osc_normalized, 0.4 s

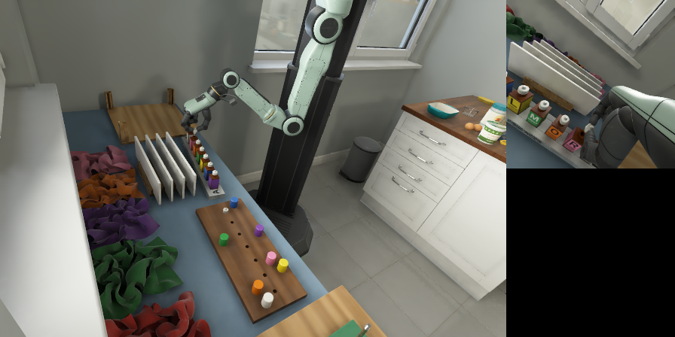R 346 -363 102, 5 -5 -100, 73 -68 7, 5, tips 22 38 128, 24 70 131, 8 54 76, -14 52 68. Base. Camera 1262 152 709, -79 -20 -58, -36 92 17

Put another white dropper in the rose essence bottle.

[-0.004, -0.004, -0.028, 0.000, 0.000, 0.000, 1.00, 0.000, 0.000, 0.000, 0.000, 0.000, 0.000, 0.000, 0.000, 0.000, 0.000, 0.000, 0.000, 0.000, 0.000, 0.000]
